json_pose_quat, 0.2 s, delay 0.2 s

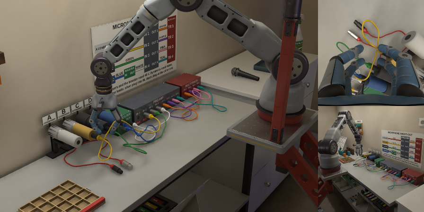R 702 388 150, -1 0 -100, 83 56 -1, 31, tips 19 -24 146, 18 24 147, -18 24 147, -18 -24 147. Base. Camera -308 1360 866, 56 -72 -41, -79 -62 0
{"arm": {"position": [0.702, 0.388, 0.150], "rotation": [0.004, -0.470, -0.883, 0.001], "gripper": 0.031, "thumb": [0.019, -0.024, 0.146], "index": [0.018, 0.024, 0.147], "middle": [-0.018, 0.024, 0.147], "ring": [-0.018, -0.024, 0.147]}, "base": [0.000, 0.000, 0.000]}

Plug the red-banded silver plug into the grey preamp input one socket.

{"arm": {"position": [0.683, 0.376, 0.150], "rotation": [0.000, -0.808, -0.590, -0.001], "index": [0.018, 0.023, 0.146], "middle": [-0.018, 0.024, 0.146], "ring": [-0.018, -0.023, 0.147]}}
